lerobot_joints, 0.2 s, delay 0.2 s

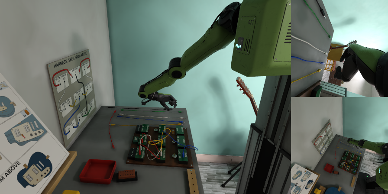R joints 31 33 16 -115 82, 219 -465 890, -59 61 -53, -74 -67 4, 9, tips 18 30 106, 18 65 108, 6 44 74, -10 40 66. Torso joints 866. Base. Camera 490 572 1412, -8 -92 -38, -100 9 -2
{"j1.pos": 30.9, "j2.pos": 32.9, "j3.pos": 16.0, "j4.pos": -114.7, "j5.pos": 82.1, "grip.pos": 10, "thumb_x.pos": 18.1, "thumb_y.pos": 30.0, "thumb_z.pos": 105.8, "index_x.pos": 17.7, "index_y.pos": 64.7, "index_z.pos": 107.6, "middle_x.pos": 6.4, "middle_y.pos": 43.6, "middle_z.pos": 73.8, "ring_x.pos": -10.4, "ring_y.pos": 40.2, "ring_z.pos": 65.6, "t1.pos": 865.6, "forward.pos": 0.0, "left.pos": 0.0, "turn_left.pos": 0.0}

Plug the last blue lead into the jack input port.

{"j1.pos": 30.6, "j2.pos": 32.9, "j3.pos": 16.6, "j4.pos": -115.0, "j5.pos": 82.1, "grip.pos": 10, "thumb_x.pos": 18.1, "thumb_y.pos": 30.0, "thumb_z.pos": 105.9, "index_x.pos": 17.7, "index_y.pos": 64.6, "index_z.pos": 107.5, "middle_x.pos": 6.3, "middle_y.pos": 44.0, "middle_z.pos": 74.1, "ring_x.pos": -10.4, "ring_y.pos": 40.3, "ring_z.pos": 65.2, "t1.pos": 848.0, "forward.pos": 0.0, "left.pos": 0.0, "turn_left.pos": 0.0}
